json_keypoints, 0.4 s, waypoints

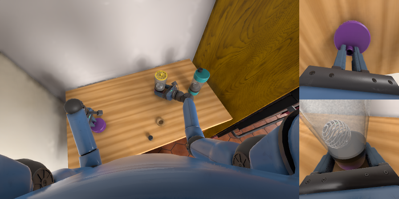R 614 -129 20, 63 68 -36, 73 -68 0, 74. L 389 314 49, 0 0 -100, -98 18 0, 20. Base. Camera 96 -6 795, 49 -5 -87, -9 -100 0
{"right": {"points": [538.1, -210.8, 63.6, 579.7, -96.7, 20.3, 648.8, -160.9, 20.4]}, "left": {"points": [388.5, 314.1, 169.0, 369.3, 317.8, 49.0, 408.1, 310.5, 49.1]}, "base": [0.0, 0.0, 0.000]}

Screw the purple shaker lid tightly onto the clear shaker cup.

{"right": {"points": [538.4, -210.7, 62.5, 583.4, -99.9, 18.9, 645.7, -157.7, 19.0]}, "left": {"points": [390.3, 311.0, 175.7, 375.5, 313.7, 55.7, 405.5, 308.4, 55.8]}}
